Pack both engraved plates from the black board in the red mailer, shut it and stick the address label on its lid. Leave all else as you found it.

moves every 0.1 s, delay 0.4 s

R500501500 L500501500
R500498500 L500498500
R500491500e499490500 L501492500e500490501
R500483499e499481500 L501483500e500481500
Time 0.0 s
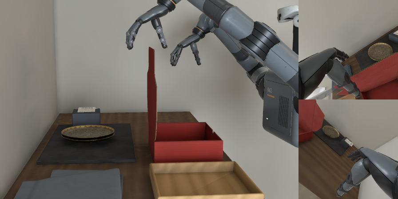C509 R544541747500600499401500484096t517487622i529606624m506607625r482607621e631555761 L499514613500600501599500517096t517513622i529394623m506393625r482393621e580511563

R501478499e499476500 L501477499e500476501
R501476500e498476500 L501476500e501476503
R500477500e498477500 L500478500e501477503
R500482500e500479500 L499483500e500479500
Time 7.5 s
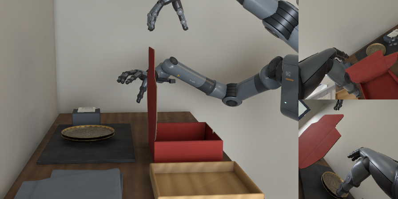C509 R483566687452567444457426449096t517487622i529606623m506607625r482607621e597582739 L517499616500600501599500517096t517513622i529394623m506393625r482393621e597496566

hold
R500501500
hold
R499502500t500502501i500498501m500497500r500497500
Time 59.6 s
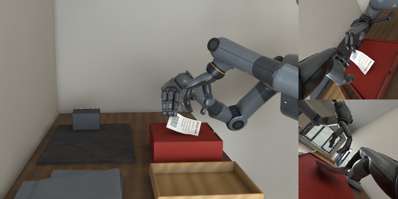C509 R520580625492568427492427432000t516540622i524550624m506555624r487547621e595600713 L540568603496600499593504463029t517476623i526431624m506431624r485430621e612543522

R499505501
hold
hold
hold
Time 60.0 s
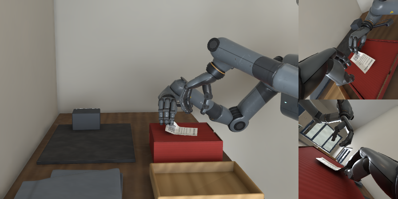C509 R519586626492568427492427432000t516540622i524550624m506555624r487547621e597601712 L540568603496600499593504463029t517476623i526431624m506431624r485430621e612543522

L499506506
L496512513
L493520521
L491526527
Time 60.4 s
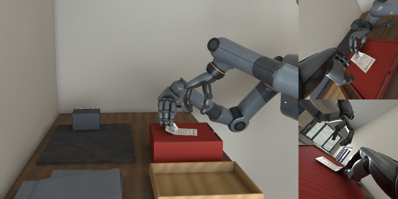C509 R518587626492568427492427432000t516540622i524550624m506555624r487547621e597602712 L540568603496600499593504463029t517476623i526431624m506431624r485430621e612543522

L492529525
L494529518
L498527509
Rt502511496i499491496m500496499 L500522502
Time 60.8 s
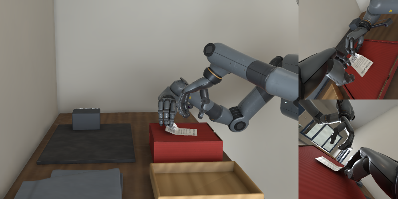C509 R518587626492568427492427432000t516540622i524550624m506555624r487547621e597601712 L538574610496600499593503463029t517476623i526431624m506431624r485430621e608545525

R501500500t501504499i500497499m500499500 L500515500
R500499500t500499500i500501500m500501500r500501500 L500510500
R500499500t500499500i500501500r500502500
R500499500t500498500i500502500m500502500r500503500 Li500499501
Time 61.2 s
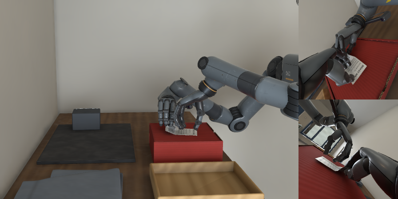C509 R518587626492568427492427432000t516540622i524550624m506555625r487547621e597601712 L535586616496600499593503463029t517476623i526431624m506431624r485430621e603550530

R499499500t500498500i500503500m500503500r500503500
R499499501t500494500i501508500m500506500r499507500
R499499501t500489500i501512500m500508499r499514500
R499499500t500489501m500506500r499513500
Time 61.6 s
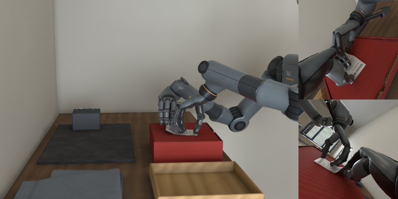C509 R519586626492568427492427432000t517538622i524551624m506556625r487548621e597601712 L535588616495600499593504463029t517476623i526431624m506431624r485430621e603551530

R499499500t500490501m500504500
Rt499492501i500503501r500504500
L500505500i500499500
hold
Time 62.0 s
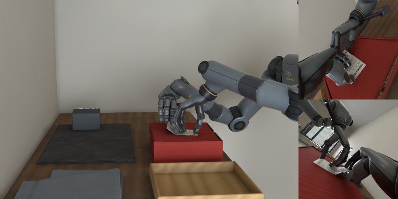C509 R519585626492568427492427432015t517530623i525561624m506563624r486559621e596601712 L535588616495600499593504463029t517476623i525431625m506431624r485430621e603551530

Rt499498500
Rt499499500
Rt500502500 Lt500501501
R498502502t500506500
